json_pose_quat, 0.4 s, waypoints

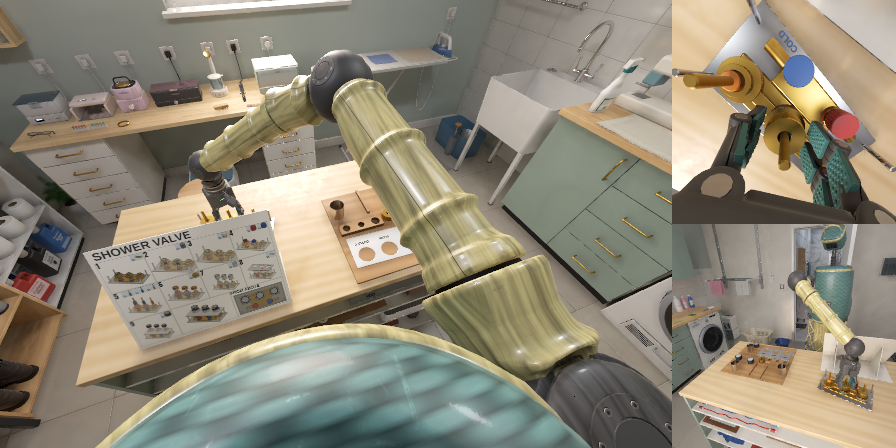R 801 176 929, 0 -1 -100, -33 94 -1, 56. Base. Head -16 50. Camera 124 -21 1615, 61 -17 -77, -27 -96 0
{"arm": {"position": [0.801, 0.176, 0.929], "rotation": [0.001, 0.166, -0.986, 0.003], "gripper": 0.056}, "base": [0.000, 0.000, 0.000], "head": [-0.277, 0.877]}

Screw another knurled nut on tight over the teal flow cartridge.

{"arm": {"position": [0.800, 0.176, 0.928], "rotation": [0.005, 0.564, -0.826, 0.003]}}
